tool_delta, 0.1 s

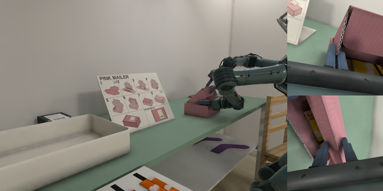R 416 179 1273, -44 82 38, -62 -58 53, 33. L 338 239 1179, -79 10 60, 60 -3 80, 2. Base. Camera 331, 0 17 99, 100 0 0

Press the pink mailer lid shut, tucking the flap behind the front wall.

R501501500500500500497 L499501499498501499501 B500500500
